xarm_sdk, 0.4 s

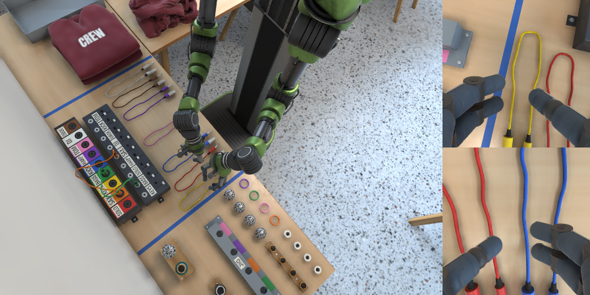R 449 144 814, 12 -4 -99, 8 -100 5, 26, tips 0 -22 146, 12 21 147, -12 21 147. L 478 297 902, 46 7 -88, 14 -99 -1, 22, tips 0 20 145, 12 -19 147, -12 -19 147. Base. Camera 695 475 2020, -29 -22 -93, -77 63 9
right.set_servo_cartesian([449.4, 143.7, 814.1, 176.9, -6.6, 4.9])
right.set_gripper_position(176)
right.move_thumb(0.0, -22.0, 145.7)
right.move_index(11.5, 21.3, 146.6)
right.move_middle(-11.5, 21.1, 146.9)
left.set_servo_cartesian([477.9, 296.6, 902.4, -179.5, -27.8, 7.6])
left.set_gripper_position(150)
left.move_thumb(0.0, 20.4, 145.5)
left.move_index(11.5, -18.7, 147.1)
left.move_middle(-11.5, -19.0, 146.9)
base.move(0.0, 0.0, 0.0)

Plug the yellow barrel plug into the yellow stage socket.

right.set_servo_cartesian([394.3, 168.1, 811.9, 177.4, 7.0, 4.9])
right.set_gripper_position(178)
right.move_thumb(0.0, -21.9, 145.7)
right.move_index(11.5, 21.3, 146.8)
right.move_middle(-11.5, 21.0, 147.0)
left.set_servo_cartesian([478.0, 295.7, 902.4, -179.7, -27.9, 7.7])
left.set_gripper_position(151)
left.move_thumb(0.0, 19.7, 145.1)
left.move_index(11.5, -18.6, 147.1)
left.move_middle(-11.5, -18.8, 146.9)
base.move(0.0, -0.1, 0.0)
